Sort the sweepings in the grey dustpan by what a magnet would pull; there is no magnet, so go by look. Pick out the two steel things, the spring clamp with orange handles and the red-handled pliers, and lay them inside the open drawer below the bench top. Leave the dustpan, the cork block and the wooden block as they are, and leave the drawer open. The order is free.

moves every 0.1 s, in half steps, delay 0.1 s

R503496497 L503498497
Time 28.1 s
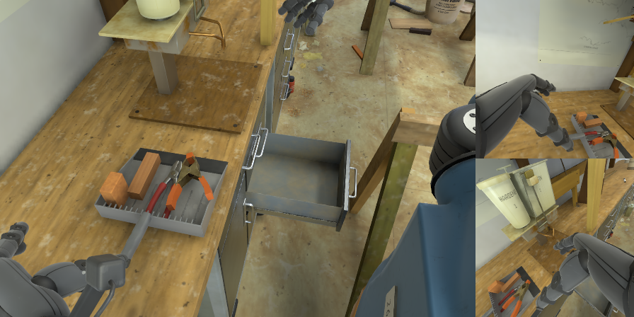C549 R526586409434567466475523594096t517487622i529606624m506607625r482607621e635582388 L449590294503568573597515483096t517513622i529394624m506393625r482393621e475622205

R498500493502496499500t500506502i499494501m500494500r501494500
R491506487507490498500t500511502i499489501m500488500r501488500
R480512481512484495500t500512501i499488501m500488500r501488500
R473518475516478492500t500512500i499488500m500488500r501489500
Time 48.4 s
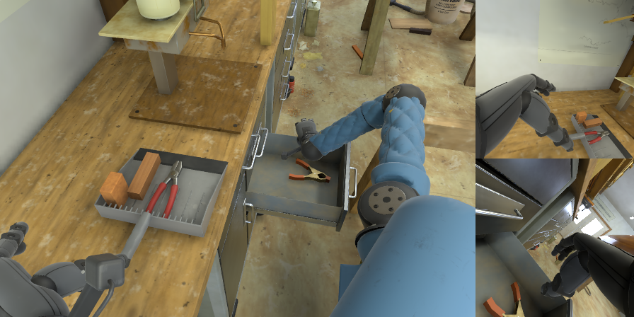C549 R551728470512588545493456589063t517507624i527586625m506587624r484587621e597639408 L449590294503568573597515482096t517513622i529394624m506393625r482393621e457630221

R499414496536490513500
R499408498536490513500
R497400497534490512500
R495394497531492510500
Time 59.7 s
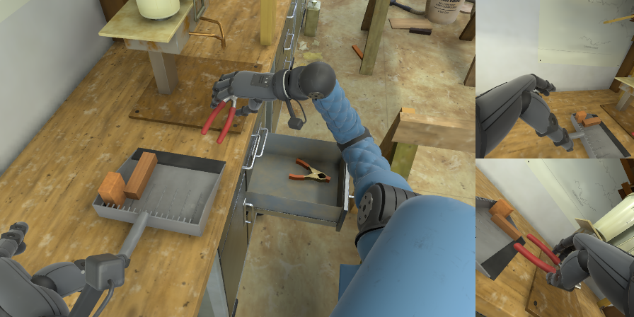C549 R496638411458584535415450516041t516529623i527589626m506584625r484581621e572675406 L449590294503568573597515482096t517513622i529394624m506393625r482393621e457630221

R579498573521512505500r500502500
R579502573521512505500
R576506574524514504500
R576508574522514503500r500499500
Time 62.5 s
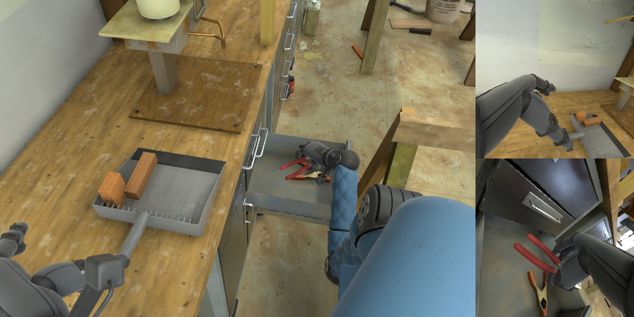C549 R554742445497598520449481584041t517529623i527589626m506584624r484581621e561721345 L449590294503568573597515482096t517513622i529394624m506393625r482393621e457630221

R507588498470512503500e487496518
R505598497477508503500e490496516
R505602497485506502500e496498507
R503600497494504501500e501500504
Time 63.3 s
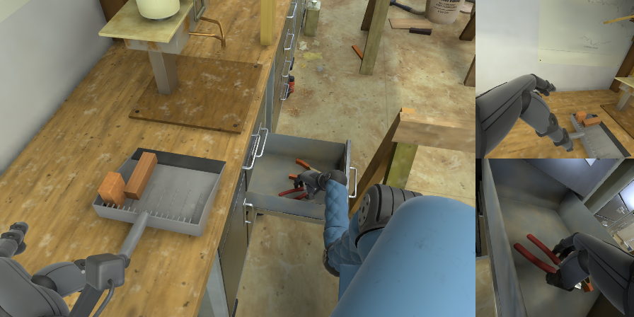C549 R555782444496600501456498590041t517529623i527589626m506584624r484581621e561720349 L449590294503568573597515482096t517513622i529394624m506393625r482393621e457630221

R500526498
R500520498
R500508498
Rt502524492i500488500m500486497
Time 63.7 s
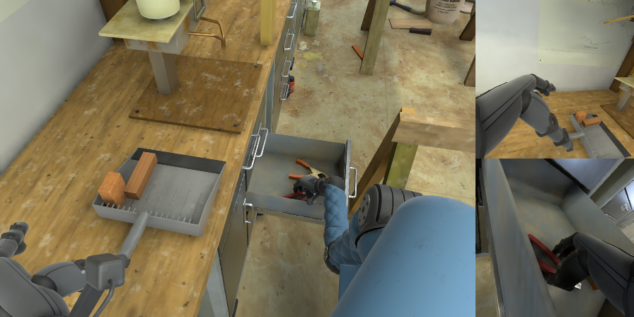C549 R555787444496600501456497590041t517529623i527589626m506584624r484581621e561720350 L449590294503568573597515482096t517513622i529394624m506393625r482393621e457630221

hold
hold
R502498500
R502500500
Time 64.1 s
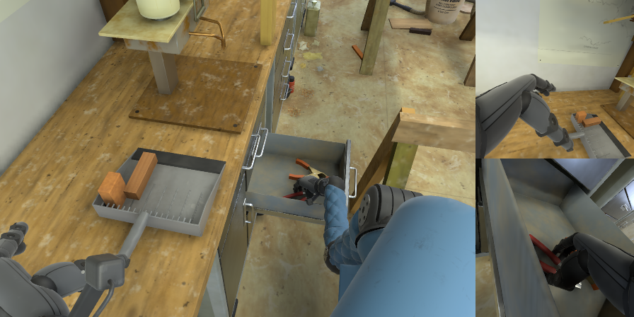C549 R555787444496600501456497590041t516529623i527589626m506584624r484581621e561720350 L449590294503568573597515482096t517513622i529394624m506393625r482393621e457630221

R500502498
R500504498
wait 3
Re526502496
Re555502495
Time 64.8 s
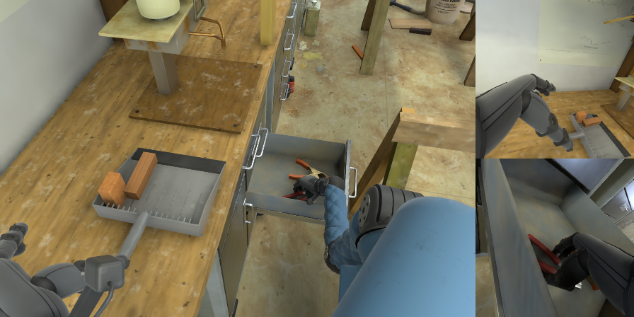C549 R555787444496600501456497590041t516529623i527589626m506583624r484581621e564720350 L449590293503568573597515482096t517513622i529394624m506393625r482393621e457630221

Re569500496
Re570494501
Re568490506
R502504499t504525491i500489499e567486510
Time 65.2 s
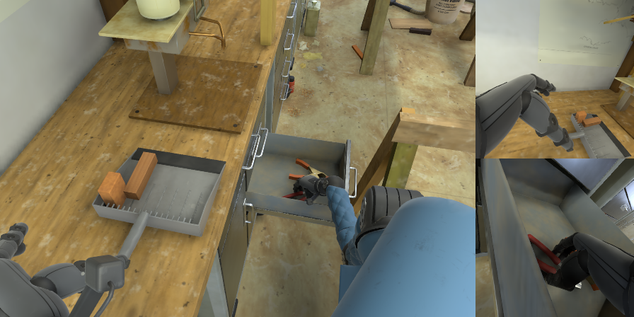C549 R555787444496600501456497590041t516529623i527589626m506583624r484581621e579719350 L449590293503568573597515482096t517513622i529394624m506393625r482393621e457630221

Re566482516
Re563478520
Re560474525
Re555472528
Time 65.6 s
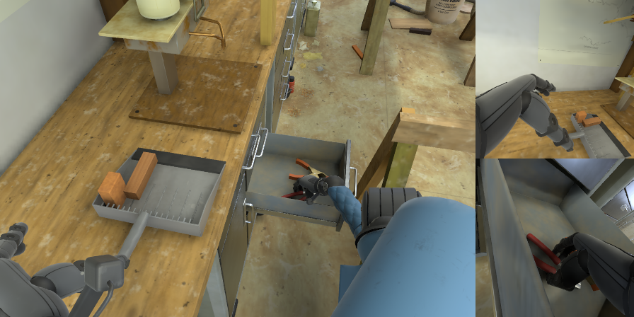C549 R555788445496600501456497590041t516529623i527589625m506584624r484581621e592715355 L449590294503568573597515482096t517513622i529394624m506393625r482393621e457630221

Re550468531
Re545466534
Re538466536
Re532466537
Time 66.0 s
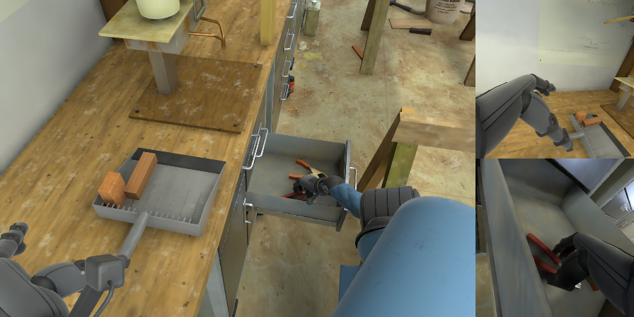C549 R555788445496600501456497590041t516529623i527589625m506584624r484581621e602707362 L449590294503568573597515482096t517513622i529394624m506393625r482393621e457630221

Rt504523492i500488500e528464538
Re522466538
Re516468537
Re512468536
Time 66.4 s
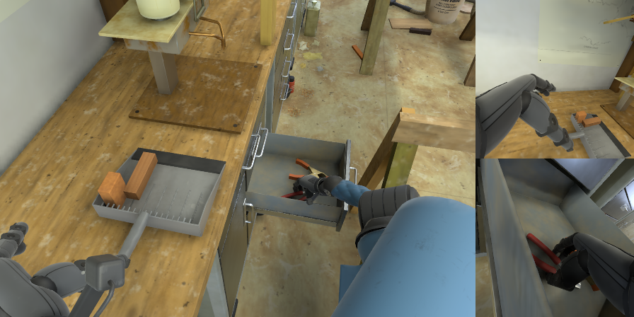C549 R555788445496600501456497590041t516529623i527589625m506584624r484581621e608700370 L449590294503568573597515482096t517513622i529394624m506393625r482393621e457630221

Re508470535
Re505472532
Re501474531
Ri500489500e499476529
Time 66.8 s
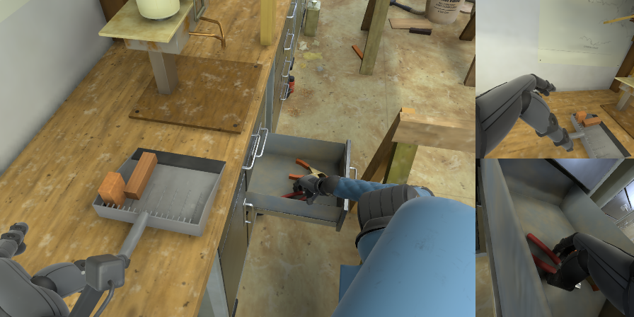C549 R555788445496600501456497590041t516529623i527589625m506584624r484581621e610693378 L449590294503568573597515482096t517513622i529394624m506393625r482393621e457630221

R503500497t502511497i500495500m500493499e499484520
R503496497t500499500i500501500m500500501e502490509
R501494496m500501500r500501500e502496500
R501494496t500498500i500501500m500501500r500502500e500500498
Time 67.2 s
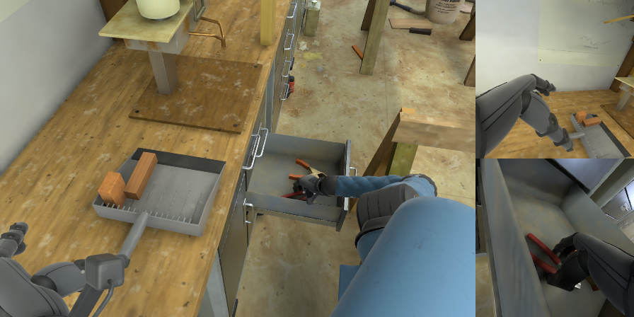C549 R555787444496600501456498590044t516528623i528591625m506585625r484581621e610690381 L449590294503568573597515482096t517513622i529394624m506393625r482393621e457630221

R501482496502500500500t500498500i500502500m500502499r500503500e506492501
R500462498t500497500i500503500m500503500r500504500e517478506
R502438500t500485501i501509500m500508500r499509500
R502416499t500478501i501510500m500508501r499509500
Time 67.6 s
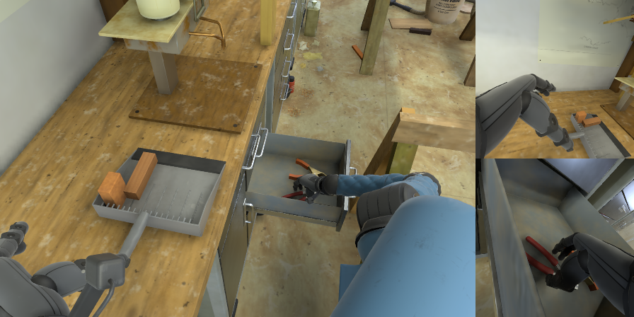C549 R555782444496600501456497590050t516525623i528594625m506588624r484585621e614685381 L449590294503568573597515482096t517513622i529394624m506393625r482393621e457630221

R500398498502502500500i501505500m500504500r500505500
R499390498506504501500i500499500m500499500r500501500
R497390495516506504500t501496499i500500499m500497499r500499500
R497394495525510506500i500499499m500497500
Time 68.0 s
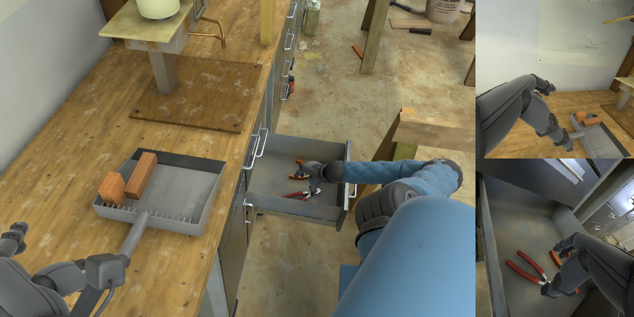C549 R554760444495600505458493590075t516504624i528598626m506593625r483592621e624674379 L449590294503568573597515482096t517513622i529394624m506393625r482393621e457630221

R499404496531514508500i500498499e531526433
R499416496533516508500t500499500i500500498e517540432
R499428496533518510500i500499498e505552431
R499438496533518510500i500498498
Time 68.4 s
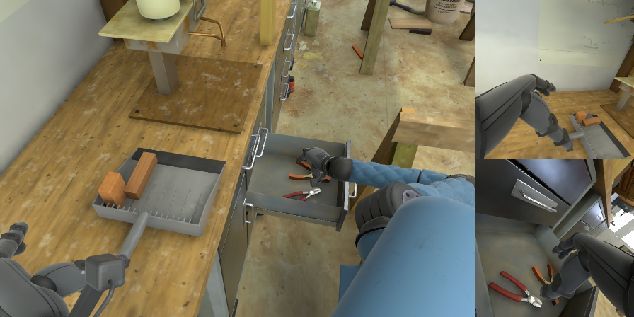C549 R554741444491595528468470590073t517503623i528594626m506591625r483591621e629682364 L449590294503568573597515482096t517513622i529394624m506393625r482393621e457630221

R497442495533516508500i500497499
R495444495535516509500
R496448493533516508500
R498452493529516507500e466552453
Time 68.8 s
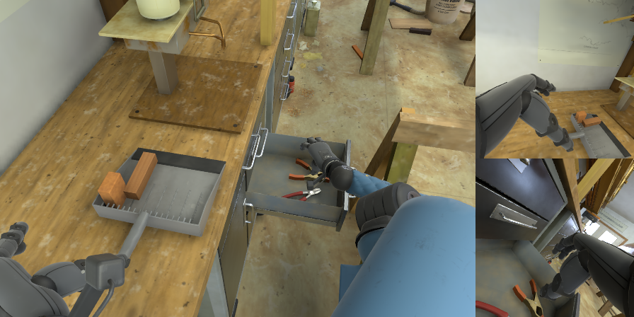C549 R553728444490585552482447583072t517503624i528591625m506591625r483591621e624695349 L449590294503568573597515482096t517513622i529394624m506393625r482393621e457630221

R497460495525512506500e471538466
R497472497517508504500e475528475
R499482498510504502500
hold
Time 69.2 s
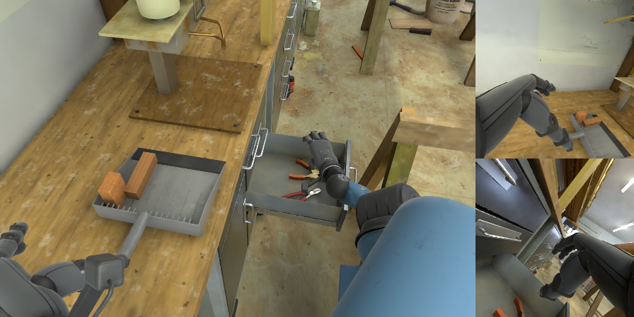C549 R552720444492575566491434574072t517503624i528591625m506591625r483591621e620701344 L449590294503568573597515482096t517513622i529394624m506393625r482393621e457630221

hold
hold
hold
hold
